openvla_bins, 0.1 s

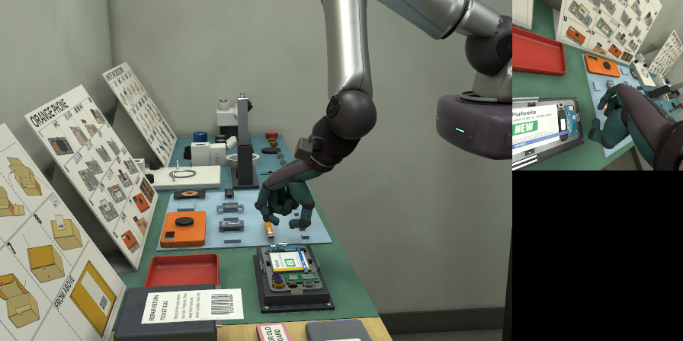R 50 100 1037, 2 96 26, -83 -14 54, 10, tips 17 29 106, 18 64 107, 6 43 74, -10 40 66, -21 39 60. Base. Camera 406, -2 -97 -25

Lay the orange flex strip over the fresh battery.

124 126 138 127 104 122 26 128 128 128 128 128 128 128 128 128 128 128 128 128 128 128 128 128 128
